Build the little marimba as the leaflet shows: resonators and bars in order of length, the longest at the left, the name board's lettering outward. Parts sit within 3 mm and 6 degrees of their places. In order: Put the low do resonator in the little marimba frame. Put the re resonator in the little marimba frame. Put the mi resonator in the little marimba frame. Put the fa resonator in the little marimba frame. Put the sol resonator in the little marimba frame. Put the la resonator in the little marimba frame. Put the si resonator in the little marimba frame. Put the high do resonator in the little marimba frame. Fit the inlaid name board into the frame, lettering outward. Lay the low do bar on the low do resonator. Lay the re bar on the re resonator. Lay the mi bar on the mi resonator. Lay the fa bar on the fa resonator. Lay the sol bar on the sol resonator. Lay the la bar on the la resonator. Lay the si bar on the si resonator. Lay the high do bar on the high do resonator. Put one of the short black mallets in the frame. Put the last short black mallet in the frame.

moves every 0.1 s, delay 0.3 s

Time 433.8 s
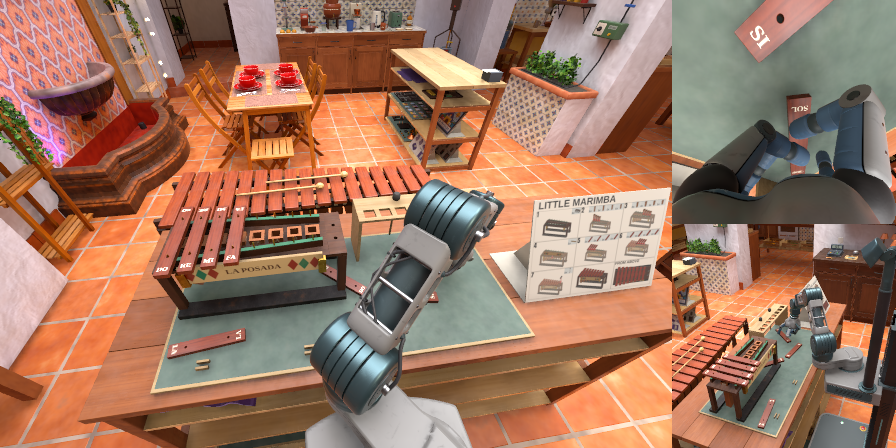C543 R584678383497599517486483597040t500528620i521500625m500587658r479500625e545576326 E492543

hold
hold
R500504499497500499500
R500507499495500499500
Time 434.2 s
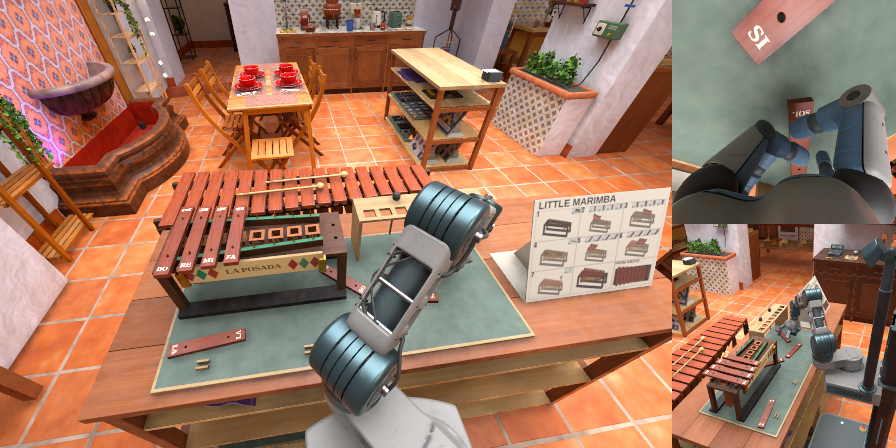C543 R583679382497598517486483597040t500528620i521500625m500587658r479500625e545576326 E492543

R500506499496500499500
R501503499
R502501497
R505500495
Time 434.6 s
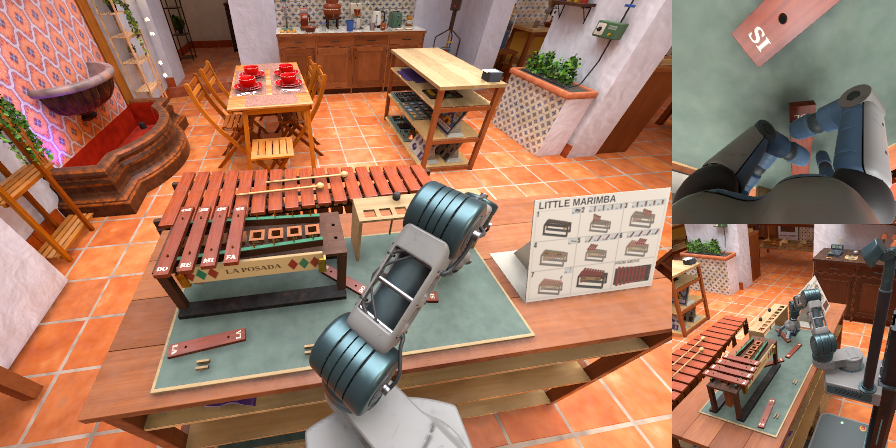C543 R584681382498599512486487598040t500528620i521500625m500587658r479500625e545577328 E492543

R510500488
R515500481
R518500478
R518500478m500499500
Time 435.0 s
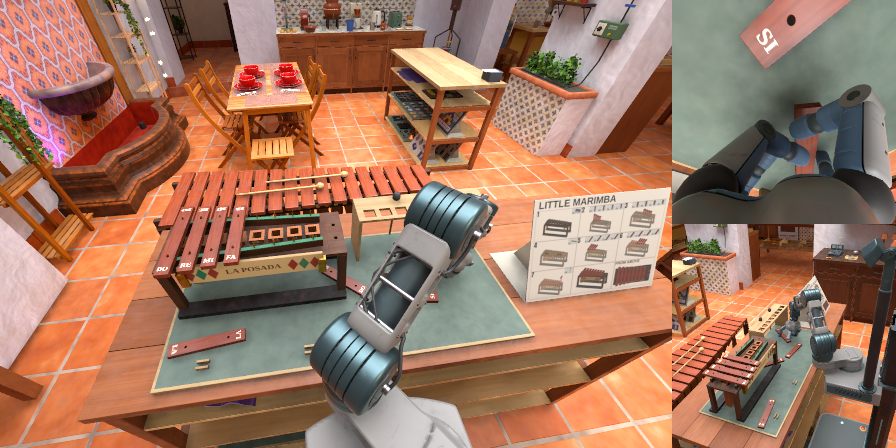C543 R586681379498599512485488598040t500528620i521500625m500588658r479500625e546577327 E492543

R518500478
R517499479m500498500
R510496488
R502492498
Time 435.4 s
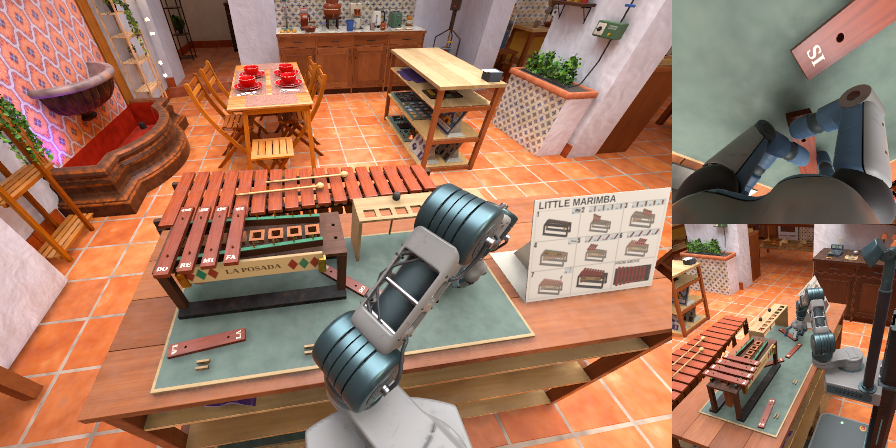C543 R593681370498599512485487598040t500528620i521500625m500587657r479500625e550575323 E492543

R498489502
R499486501m500501500
R500482500
R500480500
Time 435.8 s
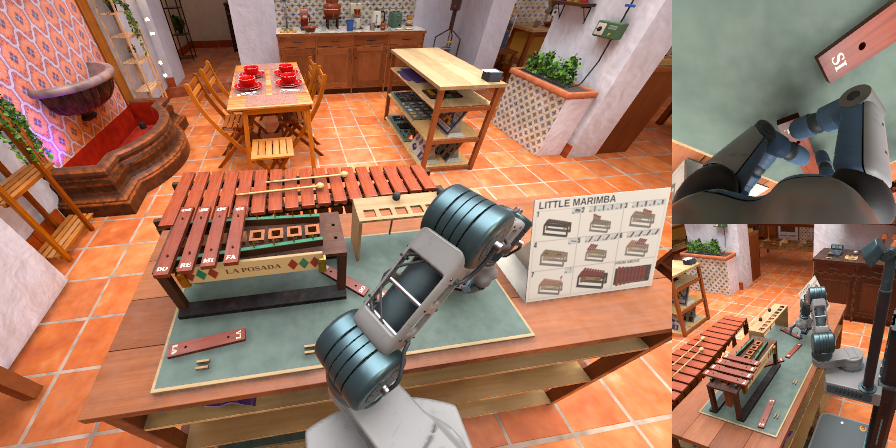C543 R596678367498599512485488598039t500528620i521500625m500586658r479500625e550574321 E492543

R500487500
R500495500
hold
hold
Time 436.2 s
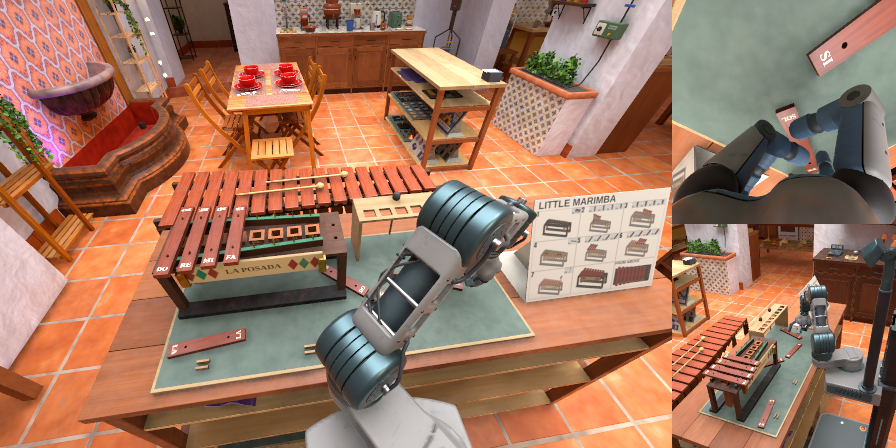C543 R596671367499599512485488598040t500528620i521500625m500587658r479500625e548571320 E492543

hold
Rt500496506i502500504m500501500r498500504
Rt500477525i515500521m500502500r485500521
Rt500428543i542500533m500504500r457500533
Rt500403533i559500528m500505500r440500528
Rt500413512i553500514m500504500r447500514
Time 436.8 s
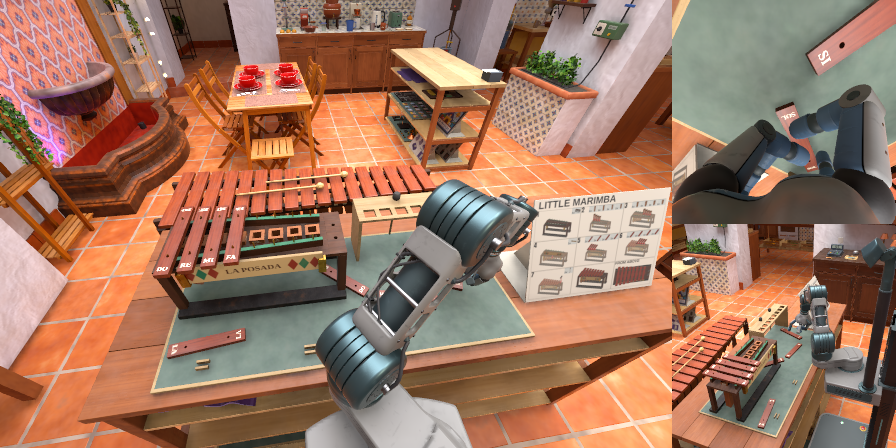C543 R595671367498599512485488598043t500526624i522500627m500587657r478500627e548571320 E492543

Rt500447495i532500502r468500502
Rt500474493i518500497m500501500r482500497
Rr491500498
Rt500495498
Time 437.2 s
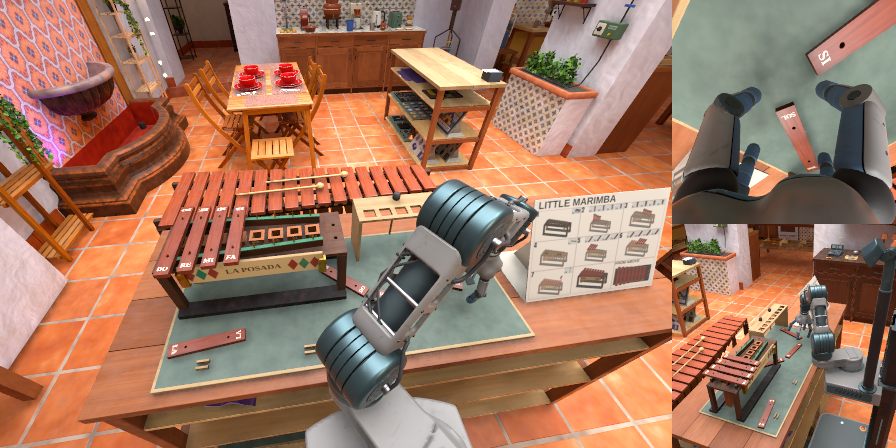C543 R595671367498599512485488598150t500424663i581500660m500593657r419500660e548571320 E492543

Rt500510499i489500499m500488500r511500499
Ri488500500r512500500
Rt500511500i489500500m500489500r511500500
Rt500511500i489500500m500489500r511500500
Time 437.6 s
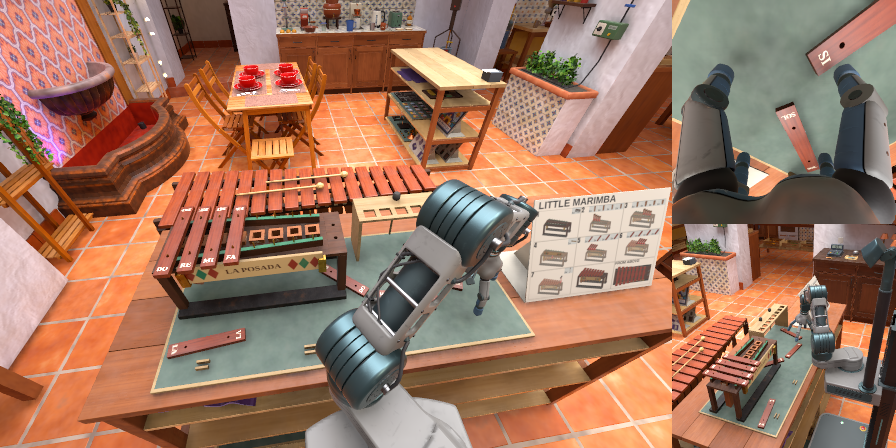C543 R595671367498599512485488598161t500408658i592500658m500593657r407500658e548571320 E492543

Rt500512500i489500500m500489500r511500500
Rt500511500i489500500m500489500r511500500
Rt500511500i489500500m500489500r510500500
Rt500511500i489500500m500489500r511500500
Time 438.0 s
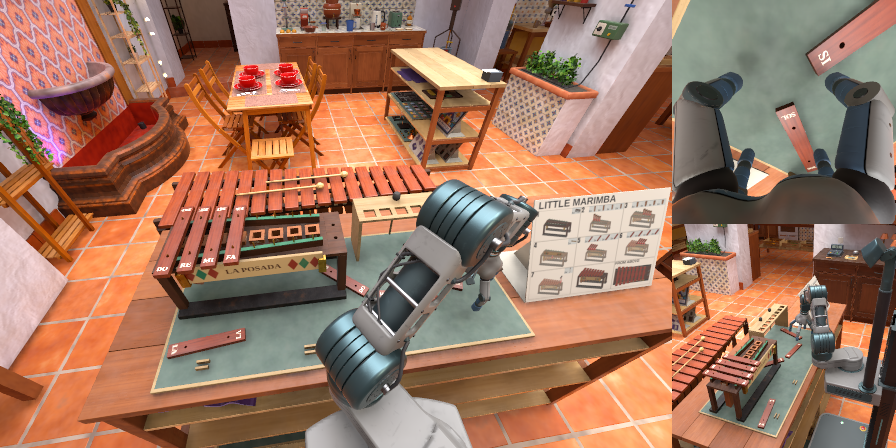C543 R595671367498599512485488598135t500424658i577500658m500578658r423500658e548571320 E492543

Rt500511500i489500500m500489500r511500500
Rt500511500i489500500m500489500r511500500
Rt500512500i489500500m500489500r511500500
Rt500512500i488500500m500488500r511500500
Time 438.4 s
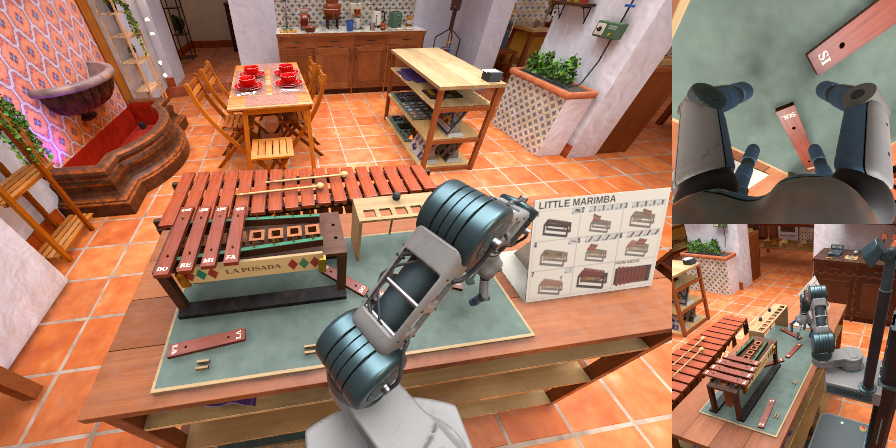C543 R595671367498599512485488598107t500439658i563500658m500564658r436500658e548571320 E492543

Rt500505500i488500500m500488500r512500500
Rt500505500i494500500m500495500r506500500
Ri495500499m500494499r506500499
Rt500507498i492500498m500492498r508500498
